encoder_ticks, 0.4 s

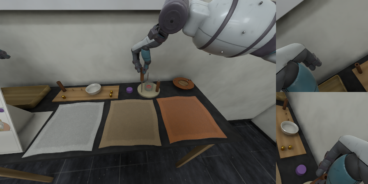R joints 132 48 -79 117 81 -71 31, 696 -64 176, 1 -3 -100, 76 65 -1, 9, tips 22 40 153, 30 68 154, 6 71 155. L joints 80 68 0 105 71 -102 15, 659 557 259, 0 0 -100, -100 0 0, 119, tips 21 13 152, 30 -130 154, 6 -130 154. Torso joints 275. Base. Head -5 42. Camera 262 -7 411, 74 -6 -67, -9 -100 0
3555,2594,1145,3381,2970,1243,2401,9,22,40,153,30,68,154,6,71,155,2960,2826,2044,3247,2853,889,2216,119,21,13,152,30,-130,154,6,-130,154,275,0,0,2048,1991,2526

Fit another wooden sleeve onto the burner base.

3545,2596,1141,3385,2959,1249,2403,0,22,48,151,30,66,153,6,65,152,2960,2826,2044,3247,2853,889,2216,119,21,13,152,30,-130,154,6,-130,154,275,0,0,2048,1991,2526
